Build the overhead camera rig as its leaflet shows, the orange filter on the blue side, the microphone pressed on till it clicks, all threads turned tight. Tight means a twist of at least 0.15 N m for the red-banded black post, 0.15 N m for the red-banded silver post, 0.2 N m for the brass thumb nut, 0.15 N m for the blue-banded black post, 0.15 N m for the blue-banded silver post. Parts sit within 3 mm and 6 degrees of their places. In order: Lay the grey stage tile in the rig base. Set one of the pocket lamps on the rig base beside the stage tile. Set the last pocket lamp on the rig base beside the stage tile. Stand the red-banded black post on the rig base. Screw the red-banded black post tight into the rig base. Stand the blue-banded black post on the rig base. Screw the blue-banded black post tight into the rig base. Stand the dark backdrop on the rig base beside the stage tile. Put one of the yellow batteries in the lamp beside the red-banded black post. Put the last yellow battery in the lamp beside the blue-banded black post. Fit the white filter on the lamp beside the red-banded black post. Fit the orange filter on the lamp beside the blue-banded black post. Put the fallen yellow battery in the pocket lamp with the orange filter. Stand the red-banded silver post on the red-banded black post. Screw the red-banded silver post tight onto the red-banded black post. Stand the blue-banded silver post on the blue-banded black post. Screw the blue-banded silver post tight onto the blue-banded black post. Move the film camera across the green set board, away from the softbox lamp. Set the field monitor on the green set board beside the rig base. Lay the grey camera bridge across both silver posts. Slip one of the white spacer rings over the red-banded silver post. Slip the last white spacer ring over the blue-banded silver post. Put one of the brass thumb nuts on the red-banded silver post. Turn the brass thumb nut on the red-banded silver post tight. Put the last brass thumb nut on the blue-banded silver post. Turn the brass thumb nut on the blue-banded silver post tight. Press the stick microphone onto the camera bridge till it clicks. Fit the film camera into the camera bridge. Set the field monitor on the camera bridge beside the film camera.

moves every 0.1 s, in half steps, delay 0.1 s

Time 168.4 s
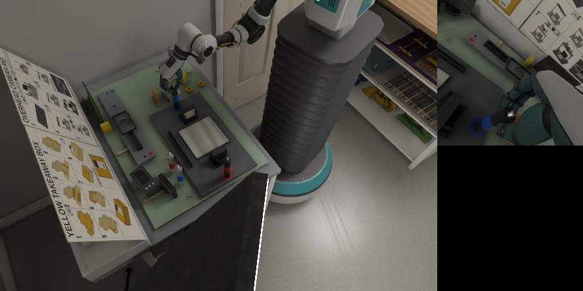C558 R448752468500600500418500443020t515528625i524563625m506562626r490543556l478542551e527730529

R504498498500536500500m500498499
R503498500500572500500t501503499i500498499
R503498500500602500500t501504499
R504498498500618500500t502504499i500498499m500497499
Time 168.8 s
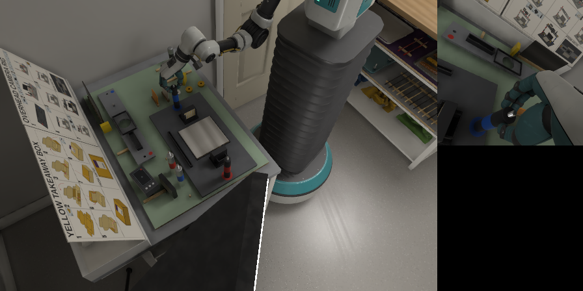C558 R448752468500600500404500473020t514528624i524563625m506562626r490543556l478542551e530731523

R504498498502622501500t501505499i499499500r500498510l501497508
R503496500502622501500t502509498i499497499m500495498r500498508l501497507
R503496500503620500500t502513497i499494499m500492497r500500503l501499502
R501496498503606500500t502513497r500500497
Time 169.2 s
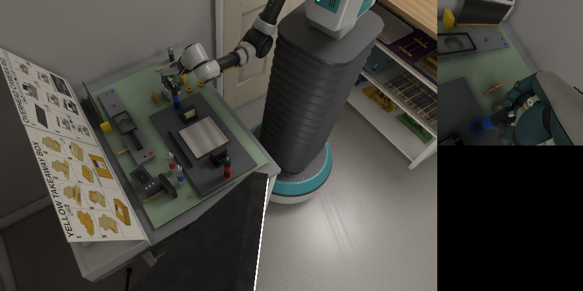C558 R448752468500600499415500552019t514529624i524563625m506562626r490541563l479539557e532727504

R501496498502582501500t501510498i499496499m500494498r500500498
R503496500502522501500t501503499i500499499m500498499r500500501l500500501
R503496500500460500500t501499500i500502500m500501500r500500502
R503496500500414500500t501497500i500504500m500503500r500500502
